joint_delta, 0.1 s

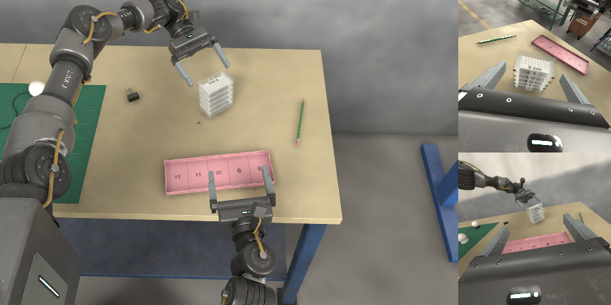R joints 68 -16 -91 64 -2 18 -112, 439 381 149, -15 99 0, 99 15 0, 110. L joints 35 93 -72 47 -6 92 -124, 353 731 110, 55 -72 -42, -80 -60 0, 110. Torso joints 686. Camera 427 -140 1009, -1 56 -83, 100 2 0

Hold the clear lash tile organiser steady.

L530504483561450442460500
